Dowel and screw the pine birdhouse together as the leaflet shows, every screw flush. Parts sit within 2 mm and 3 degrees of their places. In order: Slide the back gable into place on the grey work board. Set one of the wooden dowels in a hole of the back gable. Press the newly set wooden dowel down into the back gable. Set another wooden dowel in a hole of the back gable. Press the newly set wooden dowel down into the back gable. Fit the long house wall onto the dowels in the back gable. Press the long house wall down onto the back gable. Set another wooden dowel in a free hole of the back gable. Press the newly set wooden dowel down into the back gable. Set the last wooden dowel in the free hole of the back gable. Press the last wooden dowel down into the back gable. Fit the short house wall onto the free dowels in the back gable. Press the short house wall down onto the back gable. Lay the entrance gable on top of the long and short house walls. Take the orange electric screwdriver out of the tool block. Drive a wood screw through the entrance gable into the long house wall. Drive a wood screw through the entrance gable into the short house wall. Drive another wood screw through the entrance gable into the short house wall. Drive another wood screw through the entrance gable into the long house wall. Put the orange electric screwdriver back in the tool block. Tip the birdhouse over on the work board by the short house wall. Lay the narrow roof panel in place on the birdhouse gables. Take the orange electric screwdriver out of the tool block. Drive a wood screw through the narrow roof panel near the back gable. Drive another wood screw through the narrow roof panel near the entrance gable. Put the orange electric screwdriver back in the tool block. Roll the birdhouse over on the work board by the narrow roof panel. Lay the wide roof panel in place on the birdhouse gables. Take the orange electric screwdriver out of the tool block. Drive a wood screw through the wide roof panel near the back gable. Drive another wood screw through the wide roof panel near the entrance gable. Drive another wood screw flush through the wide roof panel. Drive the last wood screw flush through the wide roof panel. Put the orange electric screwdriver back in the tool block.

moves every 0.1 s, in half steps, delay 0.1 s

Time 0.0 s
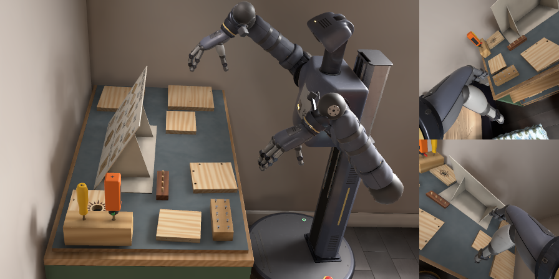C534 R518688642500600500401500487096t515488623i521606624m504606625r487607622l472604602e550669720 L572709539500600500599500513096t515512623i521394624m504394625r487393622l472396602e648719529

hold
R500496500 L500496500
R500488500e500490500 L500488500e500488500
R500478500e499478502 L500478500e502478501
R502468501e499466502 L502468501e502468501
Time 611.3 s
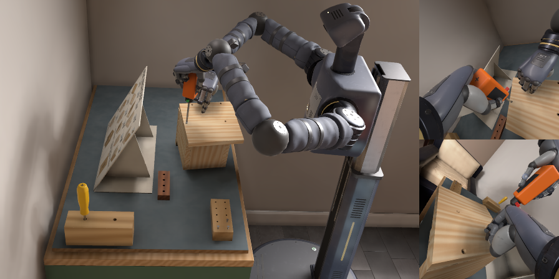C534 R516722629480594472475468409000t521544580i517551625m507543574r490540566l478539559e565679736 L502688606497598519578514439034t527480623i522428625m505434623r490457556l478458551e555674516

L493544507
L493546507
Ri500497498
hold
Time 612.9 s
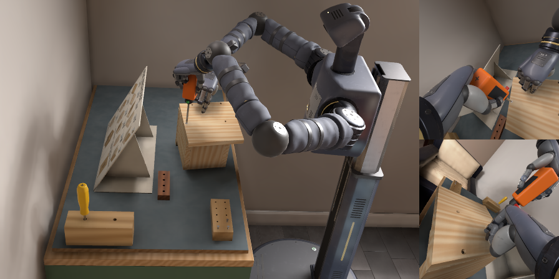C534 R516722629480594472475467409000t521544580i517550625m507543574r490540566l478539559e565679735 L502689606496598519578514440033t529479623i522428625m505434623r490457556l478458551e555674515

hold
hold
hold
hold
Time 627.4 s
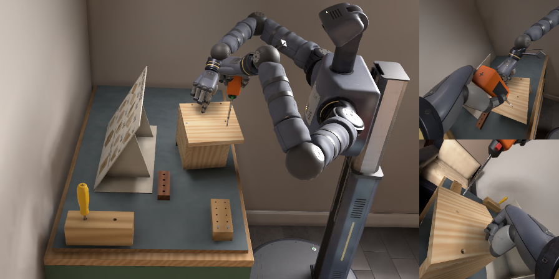C534 R516722629481594472475468409000t521544580i517551625m507543574r490540566l478539559e565679736 L535676598499594535576524440029t538478623i521429626m506438623r490457556l478458551e576677496

L495504548506500499500e474488523
L495526521
L495524504
L496508499
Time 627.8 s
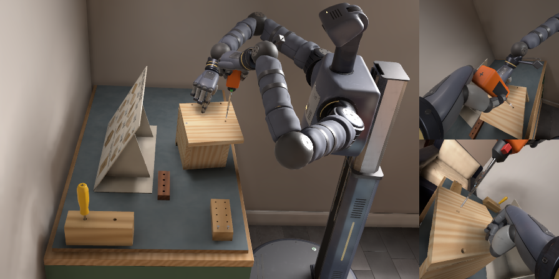C534 R516722629481594472475468409000t521544580i517551625m507543574r490540566l478539559e565679736 L535678607499593538576525441029t538478623i521429626m506438623r490457556l478458551e569673502

hold
hold
hold
Ri500501500
L494500501
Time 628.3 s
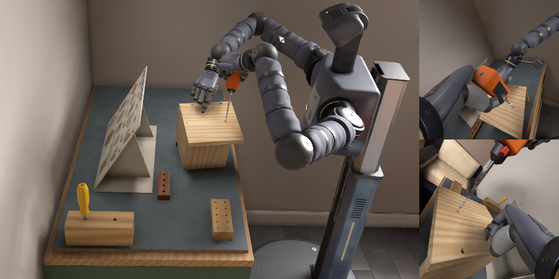C534 R516722629481594472475468409000t521544580i517551625m507543574r490540566l478539559e565679736 L535678607498592538576526441029t538478623i521429626m506438623r490457556l478458551e569674502

L495504504
L495510504
L495512504
L496514502
L498516503
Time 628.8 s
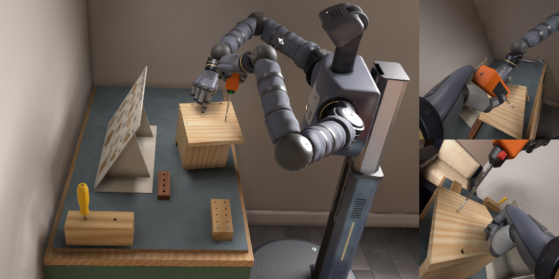C534 R515722629481594472475468409000t521544580i517551625m507543574r490540566l478539559e565679736 L535680607498592538576526441029t538478623i521429626m506438623r490457556l478458551e569675502

L496518505
L495518504
L495516504
L496510502
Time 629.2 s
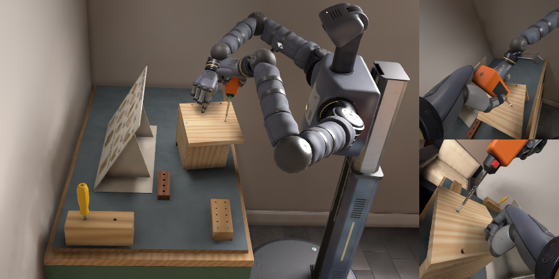C534 R515722629481594472475468409000t521544580i517551625m507543574r490540566l478539559e565679736 L535684608498592538576526441029t538478623i521429626m506438623r490457556l478458551e569676501

hold
hold
hold
L491496496
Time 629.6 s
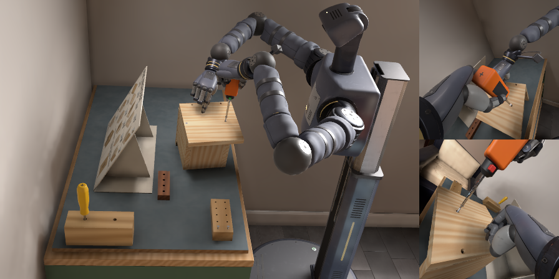C534 R515722629481594472475468409000t521544580i517551625m507543574r490540566l478539559e565679736 L535686608498592538576526441029t538478623i521429626m506438623r490457556l478458551e569677501

L487494488
L481498482
L480498480
L481488482
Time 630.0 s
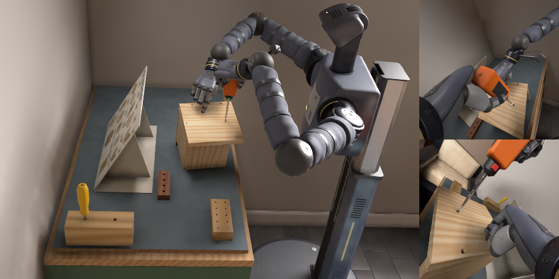C534 R516722629481594472475468409000t521544580i517551625m507543574r490540566l478539559e565679736 L533685606499592538576526441029t539478623i521429626m506438623r490457556l478458551e570678500

L485474484t494468489m500508496
L493468490
Ri499501500 L497468493
L498480496
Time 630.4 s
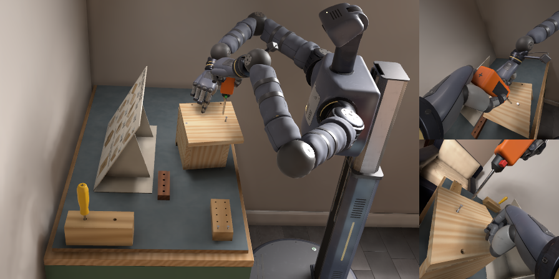C534 R515722629481594472475468409000t521544580i517551625m507543574r490540566l478539559e565679736 L530680602499592538576526441029t540478622i521429626m506439622r490457556l478458551e571677500

hold
L496500502500500500500
hold
hold
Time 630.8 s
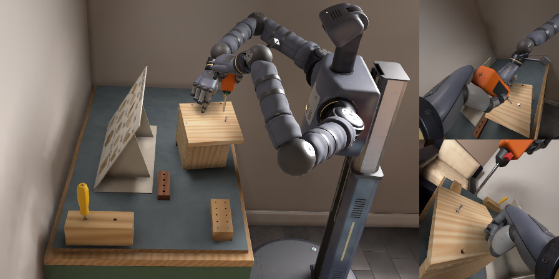C534 R515722629481594472475468409000t521544580i517551625m507543574r490540566l478539559e565679736 L531678601498592538576526441028t540477622i521429626m506439622r490457556l478458551e571677500

L487504491500498500500
L474508474498494499500
L458514455497490498500e518510486
L445518440497488498500e524514480
